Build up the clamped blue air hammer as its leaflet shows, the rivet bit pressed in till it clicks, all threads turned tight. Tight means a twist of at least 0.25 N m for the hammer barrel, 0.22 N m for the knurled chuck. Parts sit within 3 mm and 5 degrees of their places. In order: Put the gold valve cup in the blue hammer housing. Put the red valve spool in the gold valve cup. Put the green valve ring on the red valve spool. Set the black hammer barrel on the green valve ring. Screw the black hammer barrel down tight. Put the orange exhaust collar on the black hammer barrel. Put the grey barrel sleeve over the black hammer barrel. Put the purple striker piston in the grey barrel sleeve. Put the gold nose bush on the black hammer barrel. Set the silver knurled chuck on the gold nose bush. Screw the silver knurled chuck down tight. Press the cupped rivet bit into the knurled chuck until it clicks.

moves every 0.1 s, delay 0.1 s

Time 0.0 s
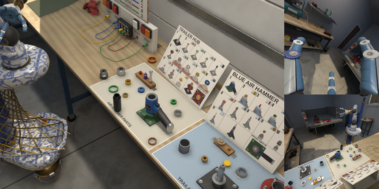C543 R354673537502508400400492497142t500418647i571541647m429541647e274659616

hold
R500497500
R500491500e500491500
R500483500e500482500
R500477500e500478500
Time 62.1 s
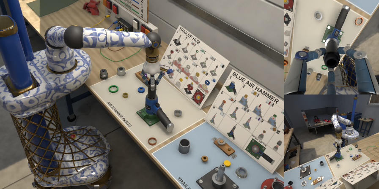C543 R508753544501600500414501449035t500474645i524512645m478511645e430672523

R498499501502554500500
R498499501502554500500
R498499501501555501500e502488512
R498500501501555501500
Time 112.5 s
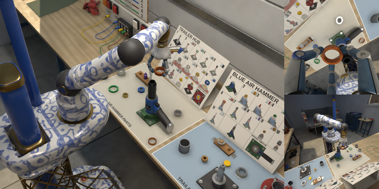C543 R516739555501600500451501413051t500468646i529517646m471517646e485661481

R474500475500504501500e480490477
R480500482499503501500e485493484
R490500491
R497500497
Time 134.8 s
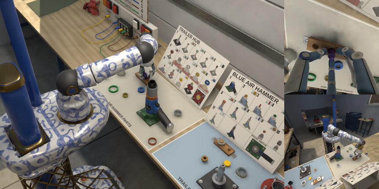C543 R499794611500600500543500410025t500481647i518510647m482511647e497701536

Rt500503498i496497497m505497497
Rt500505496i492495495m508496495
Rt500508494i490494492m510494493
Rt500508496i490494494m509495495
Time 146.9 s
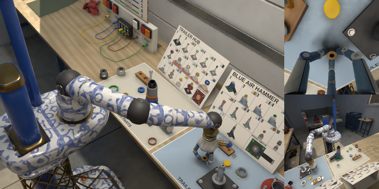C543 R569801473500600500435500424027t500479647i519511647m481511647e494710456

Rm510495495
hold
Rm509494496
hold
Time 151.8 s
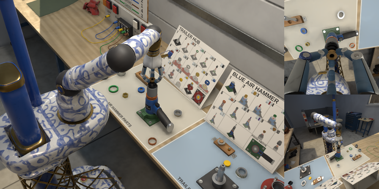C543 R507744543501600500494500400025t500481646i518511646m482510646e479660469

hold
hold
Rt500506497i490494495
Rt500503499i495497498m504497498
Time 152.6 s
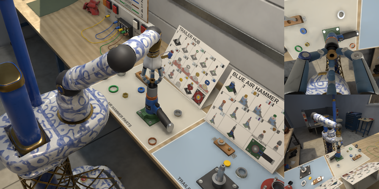C543 R507745543501600500494500400028t500479646i519511647m481511647e479660469

Rt500497500i503502500m497502500
Rt500494500i505503500m495503500
Rt500494500
Rm497502500
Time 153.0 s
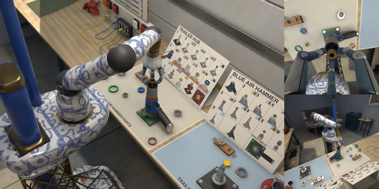C543 R507745543501600500494500400036t500474646i523513647m478513646e479660469

Rm498501500
hold
hold
R500489500
R499477501500500499500
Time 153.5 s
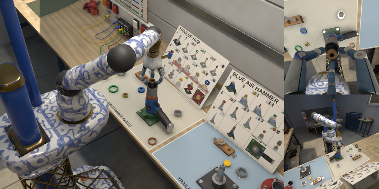C543 R507745543501600500494500400042t500471646i525514647m475515647e479660469

R495472504502498496500
R490473509503496494500t500497500i503502500m497501500
R482481518504492492500t500492500i507504500m493504500e489490499
R475491527506489490500e492492502
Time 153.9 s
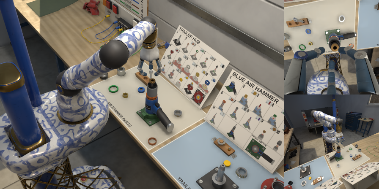C543 R504733546508600504499504400044t500470646i526515647m474515647e473655468

R473497530507488490500
R472499529507488490500
R472500529508487491500
R472501530509487491500
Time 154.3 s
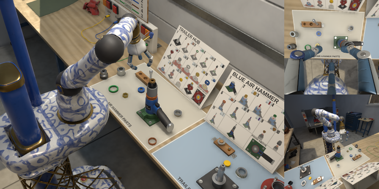C543 R492732559522596516518512402057t500463646i531518647m468518647e470651470

R472503530509487492500
R471506531509486493500
R469510534507485495500
R468515535505485497500
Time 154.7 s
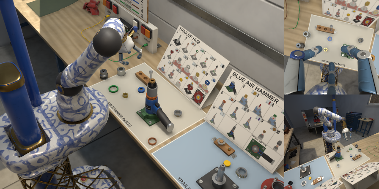C543 R482733571528591531537520409058t500463646i532518647m468518647e468647475

R468520536503486499500
R469524534502486500500
R471527533500487501500
R472530532498489502500
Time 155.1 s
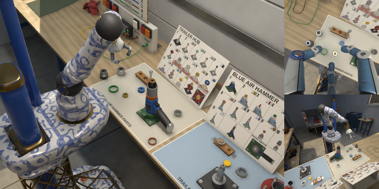C543 R466743588522589541558522421058t500463646i532518647m468518647e468644493

R474532531495490504500e522520552
R476533530490490505500e529531553
R477534529487491505500e525537556
R477535528486492504500e518540557
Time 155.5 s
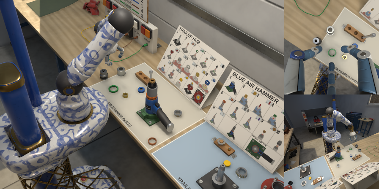C543 R455757601511594533568517429058t500463646i532518647m468518647e476651516

R477535527485492504500
R477534527485492504500
R477534526486493503500
R478531524488494502500
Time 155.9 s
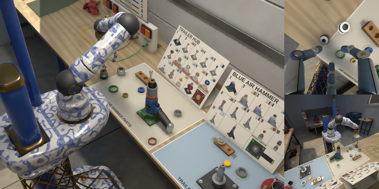C543 R444773612502599511576505435058t500463646i532518647m468518647e481670542

R483525519492495501500
R488518514496497501500
R494509507
hold
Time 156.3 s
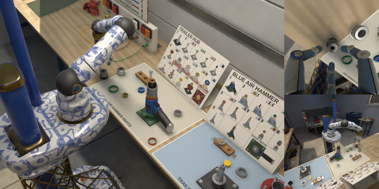C543 R437783620500600499580499440058t500463646i532518647m468518647e476684558

hold
hold
hold
hold
R500500500500499500500
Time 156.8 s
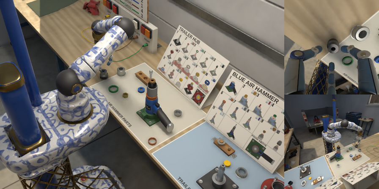C543 R437783620500600500580500440058t500463646i532518647m468518647e476684558

hold
hold
R500499500
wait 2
R502512498
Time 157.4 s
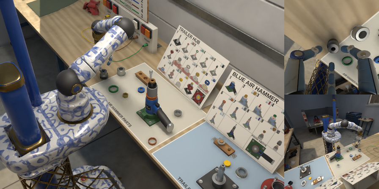C543 R437783620500600500580500440058t500463646i532518647m468518647e476684558

R504524496
R503527497501501500500
R501524499
R500514500
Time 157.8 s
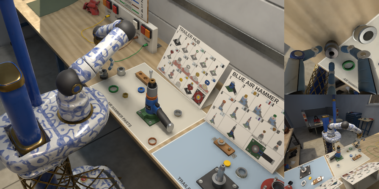C543 R438793619500600500580500440058t500463646i532518647m468518647e476688559

hold
hold
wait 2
Rt500505500i495497500m505497500
Rt500511500i490494500m510494500
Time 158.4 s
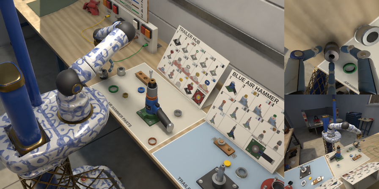C543 R438795619500600500580500440058t500463646i532518647m468518647e476690560

Rt500511500i490494500m510494500
Rt500512500i490494500m511494500
Rt500505499i493496498m507496498
Rt500511495i485491492m513492493
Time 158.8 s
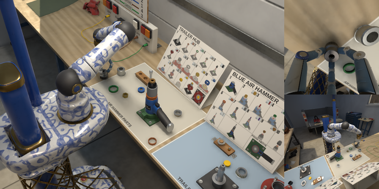C543 R438795619500600500580500440037t500474647i523513647m478513647e476690560

R500500499t500514493i481488489m518490490
Ri482489490
Rm516491492
hold
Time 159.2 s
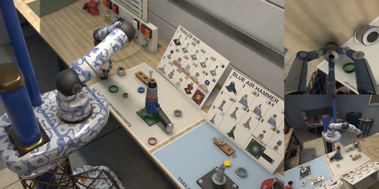C543 R438795619500600500580500439033t500475646i522512646m479512646e476690560

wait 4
R500498500
hold
hold
R500487499
R502475497
R508467490t500515494i481489490m517490491e507480483
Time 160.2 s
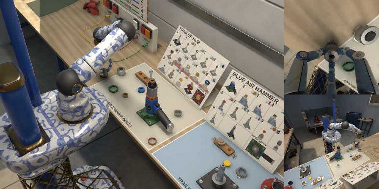C543 R438791619500600501580500440033t500475646i522512646m479512646e476689560

R514462483t500517492i479487488m520489489e511477476
R518460477t500519491i476486486m522487487
R520460474t500520490i475485485m523487486
R521460474
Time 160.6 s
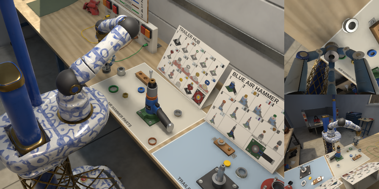C543 R445776611500600501580501440033t500475646i521512646m479512646e481678549

R522460474t500519491
R522460473499501500500
R522460473499502499500
R523461472499502499500
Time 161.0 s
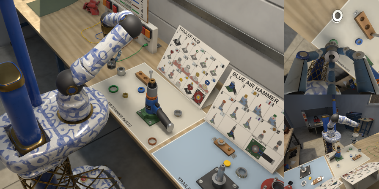C543 R454758599500600501579500439033t500476646i522512646m480512646e484666532

R523462472499503500500e500485459
R524464471499504501500e500488458
R526467468499504500500
R528470466499505500500
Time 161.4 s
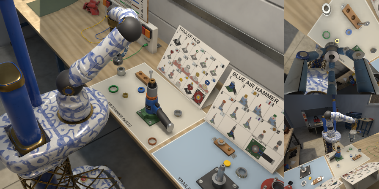C543 R464743587500600501576500435033t500476646i522512646m480512646e484658513

R529473465499507500500
R530477463499508500500
R531481462499509500500
R532486461499510500500
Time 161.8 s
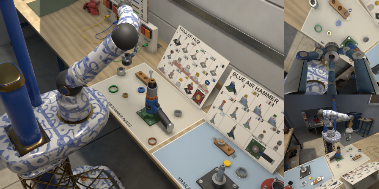C543 R477732572500600501569500427033t500476646i522512646m480512646e481654493

R532490460499510500500
R533493460499510500500
R533496460500510500500
R531498461500510500500
